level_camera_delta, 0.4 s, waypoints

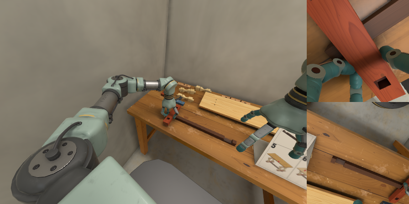R 338 304 176, 0 100 0, -79 0 61, 142, tips 0 -82 147, 71 41 147, -71 41 147. L 108 541 497, 8 99 -7, 79 -11 -60, 27, tips 0 40 146, 4 -9 142, -10 -9 142. Base. Head 37 40. Camera 577, 0 65 76, 100 0 0

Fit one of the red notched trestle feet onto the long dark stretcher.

R500500500500500500500 L497504501503500498485t500466486i501524492m497518496 E500500
